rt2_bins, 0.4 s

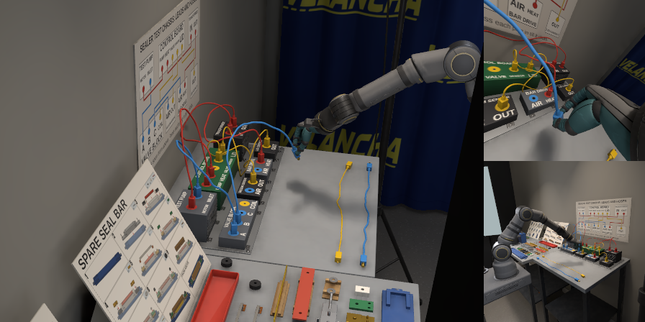R 610 -106 122, 32 8 -94, 47 -88 8, 3, tips 13 29 104, 14 50 105, 6 38 53. Base. Camera 452 1684 969, 15 -88 -44, -98 -19 3

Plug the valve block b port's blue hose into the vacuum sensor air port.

0 161 164 140 143 99 84 255 128 128 128 128 128 128 128 128 128 128 128 128
